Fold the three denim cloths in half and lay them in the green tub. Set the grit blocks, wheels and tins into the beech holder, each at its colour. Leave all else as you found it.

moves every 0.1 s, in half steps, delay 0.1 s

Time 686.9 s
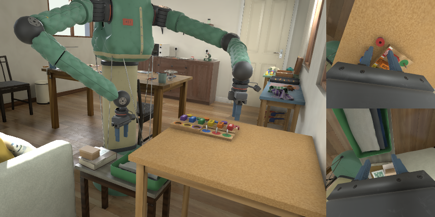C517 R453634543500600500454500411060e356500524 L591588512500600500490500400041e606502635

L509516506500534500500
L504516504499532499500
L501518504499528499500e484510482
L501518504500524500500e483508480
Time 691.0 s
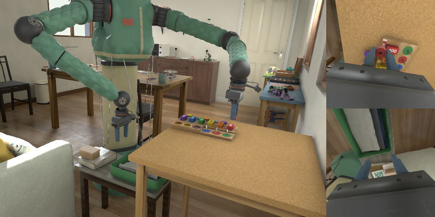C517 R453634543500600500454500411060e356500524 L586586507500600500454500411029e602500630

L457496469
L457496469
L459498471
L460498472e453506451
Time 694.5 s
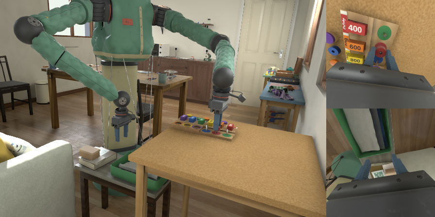C517 R453634543500600500454500411060e356500524 L564593490500600500454500411029e584505612

hold
hold
hold
L501494504
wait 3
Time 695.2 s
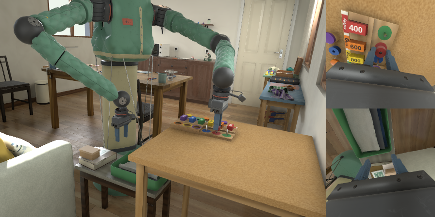C517 R453634543500600500454500411060e356500524 L564593490500600500454500411029e585505612

L500500503
L500502503
L500506503
L501508501
L500508503
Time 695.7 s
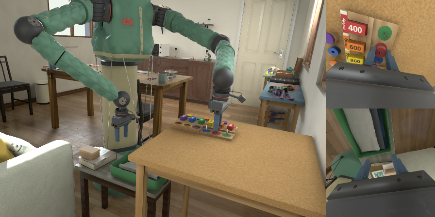C517 R453634543500600500454500411060e356500524 L564594490500600500454500411029e584506612

L500506503
L500506503
L500504503
L500502503
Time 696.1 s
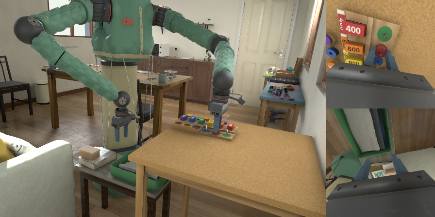C517 R453634543500600500454500411060e356500524 L564596490500600500454500411029e583507612

hold
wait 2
L500496503500500500510
L500496503500500500507
hold
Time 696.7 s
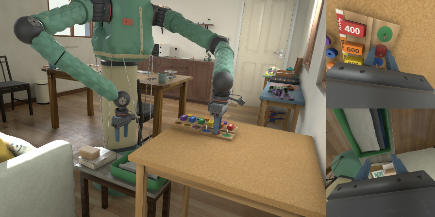C517 R453634543500600500454500411060e356500524 L564597490500600500454500411029e583507612

hold
hold
hold
L501492504
L501484504
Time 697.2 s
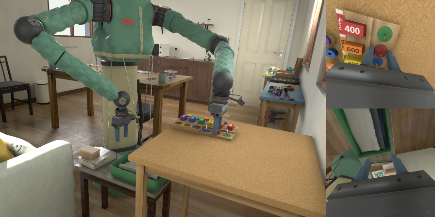C517 R453634543500600500454500411060e356500524 L564597490500600500454500411036e583507612

L500474503
L500464503e490486484
L499456513
L496454524
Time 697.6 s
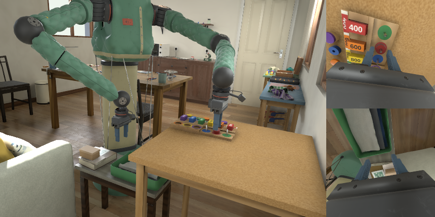C517 R453634543500600500454500411060e356500524 L564591490500600500454500411036e584505612

L489468542
L485482555500500500503
L483494562
L483498565e526506531
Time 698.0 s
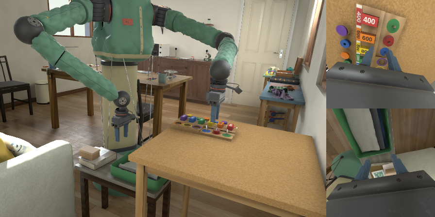C517 R453634543500600500454500411060e356500524 L562586499500600499454500411039e592502618

L482498564e523504528
L482496564e523506531
L482498564e520508528
L483498565501500501503
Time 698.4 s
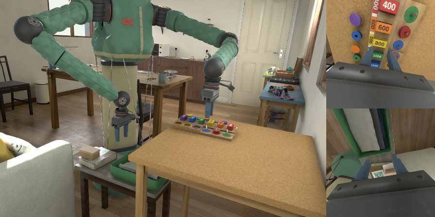C517 R453634543500600500454500411060e356500524 L558586512500600499454500411039e600502627

L482498564
L485498564
L483498565
L482498564
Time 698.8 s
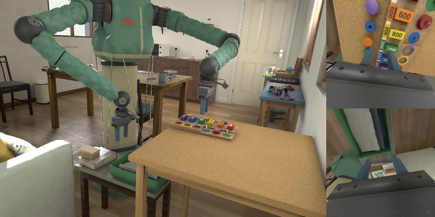C517 R453634543500600500454500411060e356500524 L555586525500600500454500411039e606502636

L483508559
L485520552
L490534538e499518510
L493544521e491520497
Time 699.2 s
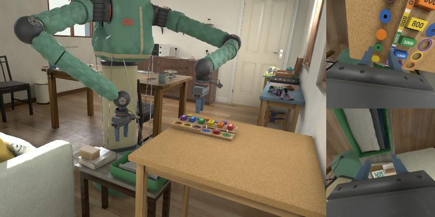C517 R453634543500600500454500411060e356500524 L551589536500600500454500411042e610504644

L500544508
L500538503
L500522503
L500514503
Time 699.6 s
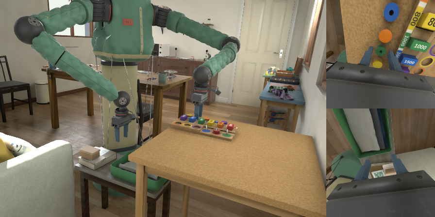C517 R454634543500600500454500411060e356500524 L551598537500600500454500411042e609507645

L500504503
hold
hold
L500496500500500500496
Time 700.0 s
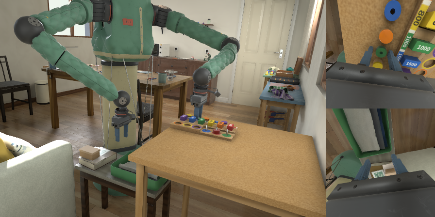C517 R453634543500600500454500411060e356500524 L551600537500600500454500411042e609508645

hold
hold
L500498503500500500496
hold
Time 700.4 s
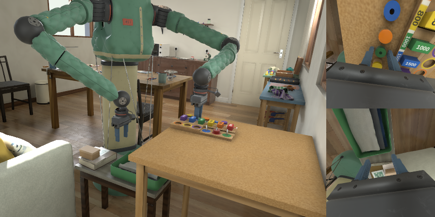C517 R453634543500600500454500411060e356500524 L551599537500600500454500411034e609508644

L500498503500500500496
hold
L500496503500500500496
hold
L501498501499500499496
L501498501499500499505
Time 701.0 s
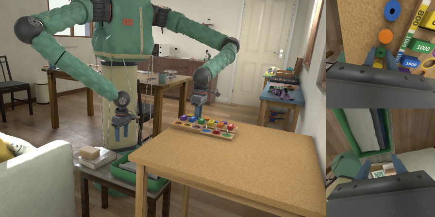C517 R453634543500600500454500411060e356500524 L551599537500600501454500411030e609508644

hold
hold
L500494503
L500490503
L500484503
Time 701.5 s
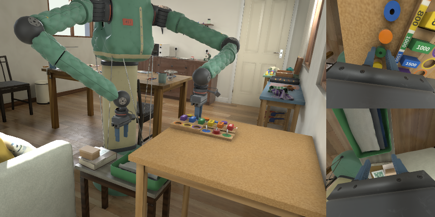C517 R453634543500600500454500411060e356500524 L551599537501600500454500411029e609508644

L500480503
L500472503
L501466501
L501460499
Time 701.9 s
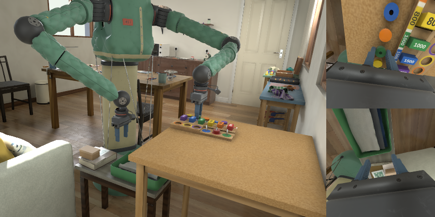C517 R453634543500600500454500411060e356500524 L551596537501600500454500411029e610507645

L503458494
L508460483
L515466470
L521478459e481492465
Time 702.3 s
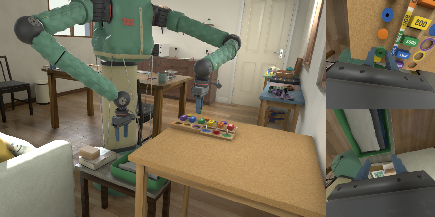C517 R453634543500600500454500411060e356500524 L552588535501600500454500411029e610504644

L522490452e477496461
L524496448e473500456
L525496446499500501500
L524494445
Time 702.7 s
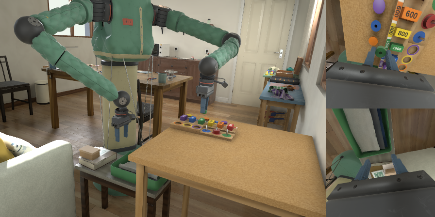C517 R453634543500600500454500411060e356500524 L556586525500600500454500411029e607501638

L527496448
L525496446
L527498445
L525498446
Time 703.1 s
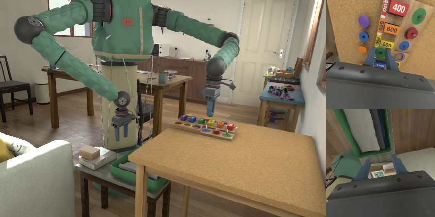C517 R453634543500600500454500411060e356500524 L562585513499600500455500411029e603502631

L527498445e456500445
L527496448
L524494450
L524496453
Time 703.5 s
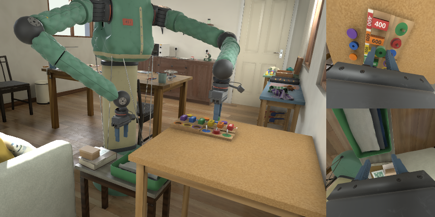C517 R453634543500600500454500411060e356500524 L567586501499600500454500411029e596501622

L521496456
L521496459
L518496462
L515498467
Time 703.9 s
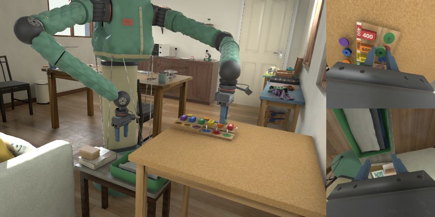C517 R453634543500600500454500411060e356500524 L571586492499600500454500411029e589501615

L514502474
L510506482
L506510491
L501510499
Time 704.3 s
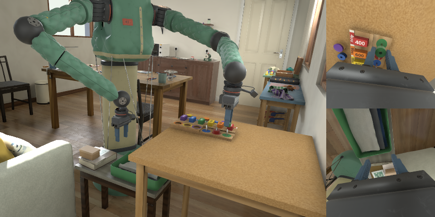C517 R453634543500600500454500411060e356500524 L574587485500600500454500411029e583502610

L501506501
hold
hold
hold
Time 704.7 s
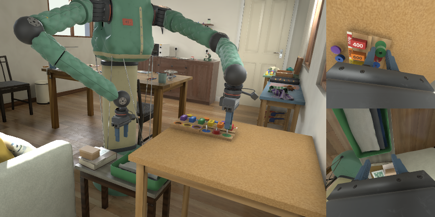C517 R453634543500600500454500411060e356500524 L574589484500600500454500411029e582503609

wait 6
L500498503
L500500503
L500502503
L501504504
L501504504
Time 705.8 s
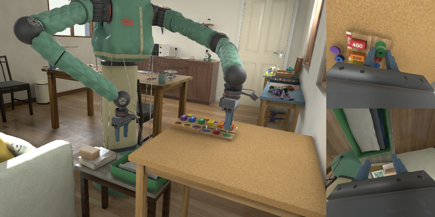C517 R453634543500600500454500411060e356500524 L575590484500600500454500411029e582503609

L499506504
L499506504
L500508503
L501508504
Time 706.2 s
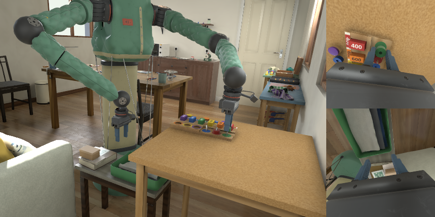C517 R453634543500600500454500411060e356500524 L574592485500600500454500411029e581504609

L500508503e469506478
L501506504
L501504501
L500508503
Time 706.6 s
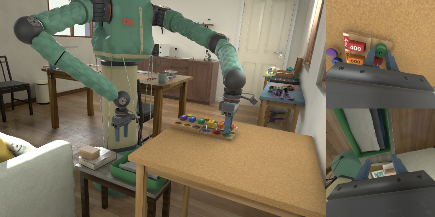C517 R453634543500600500454500411060e356500524 L575594485500600500454500411029e580504608

L500508503
L499506504
L499504504
L500500503
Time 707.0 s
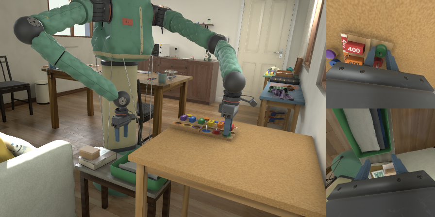C517 R453634543500600500454500411060e356500524 L575596485500600500454500411029e579505608

L500500503
hold
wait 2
L500496503500500500510
L500496503500500500507
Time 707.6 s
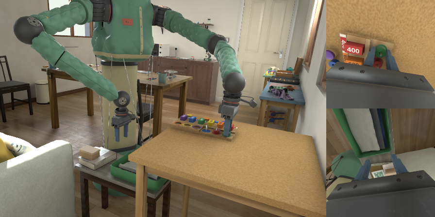C517 R453634543500600500454500411060e356500524 L574597485500600500454500411029e579506608

hold
hold
hold
hold
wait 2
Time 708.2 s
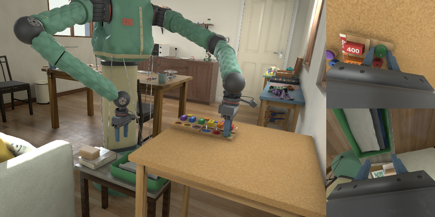C517 R453634543500600500454500411060e356500524 L574597485500600500454500411036e579506608

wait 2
L500490503
L500484503
L501472504
L500464506
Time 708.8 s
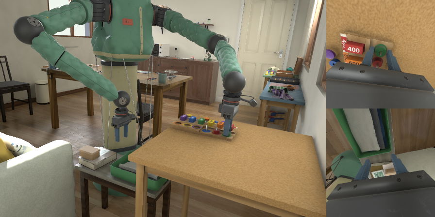C517 R453634543500600500454500411060e356500524 L574595484500600500454500411036e579505608

L500456514
L499458527
L497470545
L496482558500500500503e534498531
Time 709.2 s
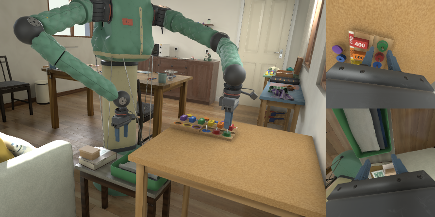C517 R453634543500600500454500411060e356500524 L574588487500600500455500411036e585502611

L495494565e534502534
L495496565e531502534
L495498565e528508537
L495496565
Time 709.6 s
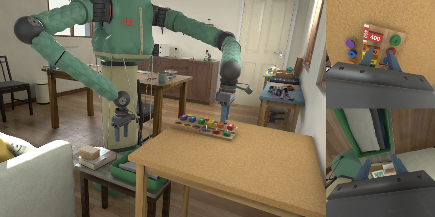C517 R453634543500600500454500411060e356500524 L573586499500600500455500411039e595501621

L495498565
L495498565501500501503
L495498565
L495500565
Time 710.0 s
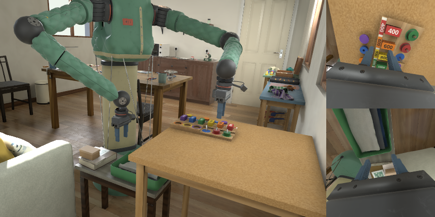C517 R453634543500600500454500411060e356500524 L572586512500600500454500411039e604501632

L496508561500500500500
L495518557e513510527
L496532538e501516513
L500542523e492524500
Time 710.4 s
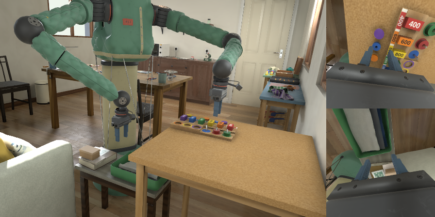C517 R453634543500600500454500411060e356500524 L571588524500600500454500411042e610502642

L499546510e484528490
L500538503
L499524501
L500514503
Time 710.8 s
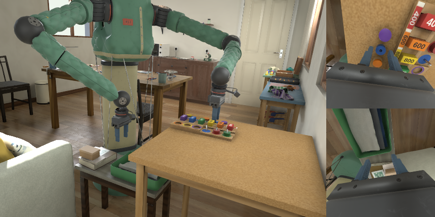C517 R454634543500600500454500411060e356500524 L571597527500600500454500411042e609505643

L500504503
hold
L500496503500500500496
hold
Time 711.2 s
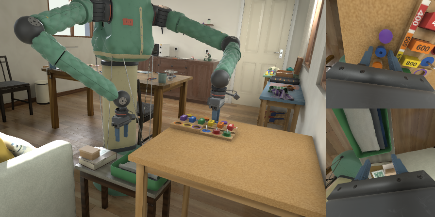C517 R454634543500600500454500411060e356500524 L571600527500600500454500411042e608506643

L500498503500500500496
L500498503500500500496
hold
L501496501500500500496
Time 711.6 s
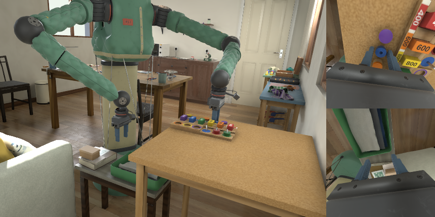C517 R454634543500600500454500411060e356500524 L571600527500600500454500411034e608506643

L501496501500500500496
hold
L499498501500500500496
hold
hold
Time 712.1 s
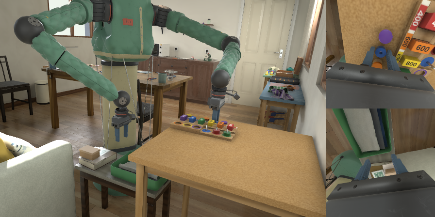C517 R453634543500600500454500411060e356500524 L571600527500600500454500411034e608506642

L500496503499500501496
hold
L501498504500500500496
L500498503500500500505
